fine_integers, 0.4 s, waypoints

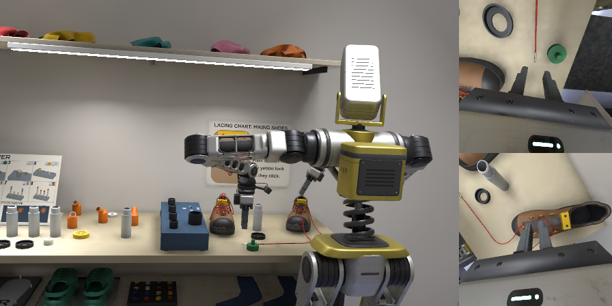R 481 13 164, 15 40 -90, 93 -36 0, 13. L 266 310 82, 0 0 -100, -99 14 0, 32. Base. Camera -1270 656 554, 98 -17 -13, -17 -98 6
48059,1286,16397,-23446,-16070,-5264,1298,26575,30977,8155,20518,-23729,-23,3199,0,0,0

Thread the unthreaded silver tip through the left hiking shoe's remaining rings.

48055,1281,16367,-23456,-16066,-5257,1298,26566,30955,4581,20533,-23734,-12,3199,-9,1,0
